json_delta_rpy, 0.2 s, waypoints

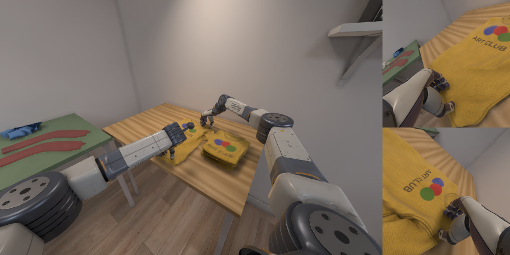R 667 -567 20, 3 0 -100, 96 29 3, 37, tips 15 21 124, 21 72 126, 4 73 125, -12 73 122, -28 76 109. L 567 -231 22, 6 -12 -99, -98 -19 -3, 38, tips 15 -20 124, 21 -73 125, 4 -73 125, -13 -74 122, -28 -76 109. Base. Head -36 32. Camera 123 -52 463, 69 -50 -52, -58 -81 0

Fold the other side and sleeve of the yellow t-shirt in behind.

{"right": {"position": {"x": -0.8, "y": 0.6, "z": -5.0}, "thumb": {"thumb_x": 0.0, "thumb_y": -0.3, "thumb_z": 0.0}, "middle": {"middle_x": -0.1, "middle_y": 0.2, "middle_z": -0.2}, "ring": {"ring_x": 0.0, "ring_y": 0.2, "ring_z": 0.0}}, "left": {"position": {"x": 0.0, "y": 0.0, "z": -6.0}, "thumb": {"thumb_x": 0.0, "thumb_y": -0.1, "thumb_z": 0.0}, "middle": {"middle_x": 0.1, "middle_y": -0.4, "middle_z": 0.0}, "little": {"little_x": 0.1, "little_y": 0.0, "little_z": 0.0}}, "base": {"forward": 0.0, "left": 0.1, "turn_left": 0.0}, "head": {"pan": 0.1, "tilt": 0.0}}
